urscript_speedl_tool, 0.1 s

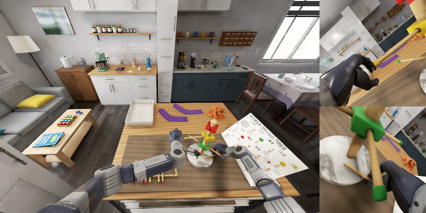R 429 788 424, 0 100 0, -29 0 96, 5, tips 15 37 124, 24 57 125, 7 57 125, -9 40 59, -21 39 54. L 118 613 454, 5 85 52, -8 53 -85, 26, tips 15 -27 125, 24 -67 125, 6 -67 125, -10 -40 66, -21 -39 59. Base. Head 0 37. Camera 1712, 0 61 79, 100 0 0

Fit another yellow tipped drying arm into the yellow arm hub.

speedl(in_tool([0.000, 0.000, -0.100, 0.00, 0.00, 0.00]), a=5) # right
rq_move(255) # right
set_thumb([0.000, 0.000, 0.000]) # right
set_index([0.000, 0.000, 0.000]) # right
set_middle([0.000, 0.000, 0.000]) # right
set_ring([0.000, 0.000, 0.000]) # right
set_little([0.000, 0.000, 0.000]) # right
speedl(in_tool([-0.054, 0.059, 0.069, 0.00, -0.28, -0.45]), a=5) # left
rq_move(186) # left
set_thumb([0.000, 0.000, 0.000]) # left
set_index([0.000, 0.000, 0.000]) # left
set_middle([0.000, 0.000, 0.000]) # left
set_ring([0.000, 0.000, 0.000]) # left
set_little([0.000, 0.000, 0.000]) # left
set_base([0.000, 0.000, 0.00])
set_head([0.00, 0.00])
